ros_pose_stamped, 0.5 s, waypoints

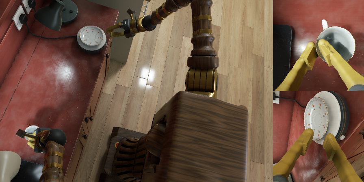R 435 -519 109, 82 15 -55, -55 -10 -83, 20. L 597 78 103, 57 6 -82, 26 -96 11, 3. Camera 318 124 1037, -8 -37 -93, -96 -22 17
right_pose: {position: {x: 0.4352, y: -0.5189, z: 0.1085}, orientation: {x: -0.676, y: 0.566, z: -0.302, w: 0.363}}
right_gripper: {position: 0.0200}
left_pose: {position: {x: 0.5968, y: 0.0783, z: 0.1031}, orientation: {x: 0.944, y: 0.140, z: 0.300, w: 0.014}}
left_gripper: {position: 0.0029}

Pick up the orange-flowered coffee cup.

right_pose: {position: {x: 0.4360, y: -0.5145, z: 0.1094}, orientation: {x: -0.684, y: 0.553, z: -0.307, w: 0.363}}
right_gripper: {position: 0.0300}
left_pose: {position: {x: 0.5969, y: 0.0751, z: 0.1080}, orientation: {x: 0.946, y: 0.126, z: 0.299, w: 0.018}}
left_gripper: {position: 0.0009}
